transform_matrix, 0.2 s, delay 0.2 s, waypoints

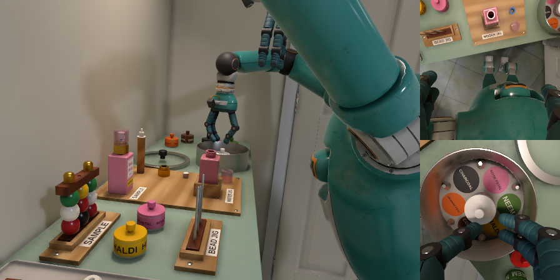R 472 -162 944, 0 1 -100, 98 -20 0, 22, tips 0 -20 146, 12 19 146, -12 18 147. L 285 106 1182, 0 0 -100, 0 -100 0, 126, tips 0 75 145, 12 -74 147, -12 -74 147. Base. Camera 181 747 1154, 33 -92 -22, -93 -35 8
right matrix: 0.202 0.979 -0.002 0.472 0.979 -0.202 0.005 -0.162 0.005 -0.003 -1.000 0.944; gripper: 0.022; thumb: 0.000 -0.020 0.146; index: 0.012 0.019 0.146; middle: -0.012 0.018 0.147
left matrix: 1.000 0.001 0.001 0.285 0.001 -1.000 -0.002 0.106 0.001 0.002 -1.000 1.182; gripper: 0.126; thumb: 0.000 0.075 0.145; index: 0.012 -0.074 0.147; middle: -0.012 -0.074 0.147
base: 0.000 0.000 0.000

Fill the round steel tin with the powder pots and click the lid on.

right matrix: 0.187 0.982 -0.005 0.544 0.982 -0.187 0.001 -0.228 0.000 -0.005 -1.000 0.950; thumb: 0.000 -0.019 0.145; middle: -0.012 0.019 0.147
